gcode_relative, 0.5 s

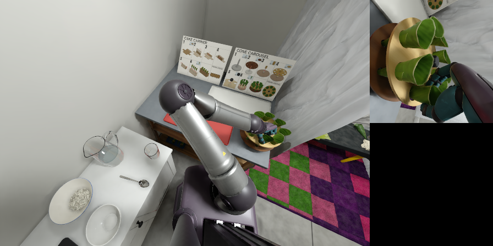R 351 -228 149, -33 -51 -80, 83 -55 1, 35, tips 16 22 124, 24 71 125, 6 72 125, -10 43 56, -22 42 51. Base. Head 8 58. Camera 10 164 760, 52 7 -85, 14 -99 0

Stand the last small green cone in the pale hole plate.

G91 G1 X0.9 Y-0.1 Z-0.7 A0.0 B0.0 C0.0 S56.0
M100 (thumb) 0.0 -13.4 0.3
M100 (index) -0.1 12.6 0.1
M100 (middle) -0.2 11.7 0.2
M100 (ring) 0.2 -1.3 4.3
M100 (little) -0.4 -1.0 3.0
